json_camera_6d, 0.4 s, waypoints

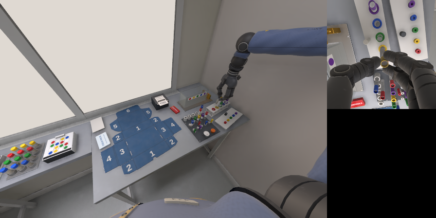R 429 -90 807, 0 71 71, 29 68 -68, 2, tips 0 -12 177, 15 13 179, -15 13 178. Base. Camera 669, 0 -71 -71
{"arm": {"position": [0.429, -0.090, 0.807], "rotation": [0.958, -0.200, 0.203, 0.285, 0.679, -0.677], "gripper": 0.002, "thumb": [0.000, -0.012, 0.177], "index": [0.015, 0.013, 0.179], "middle": [-0.015, 0.013, 0.178]}, "base": [0.000, 0.000, 0.000]}

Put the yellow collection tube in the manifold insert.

{"arm": {"position": [0.429, -0.083, 0.818], "rotation": [0.958, -0.194, 0.209, 0.286, 0.642, -0.711], "gripper": 0.000, "thumb": [0.000, -0.008, 0.176], "index": [0.015, 0.011, 0.178], "middle": [-0.015, 0.011, 0.178]}, "base": [0.000, 0.000, 0.000]}
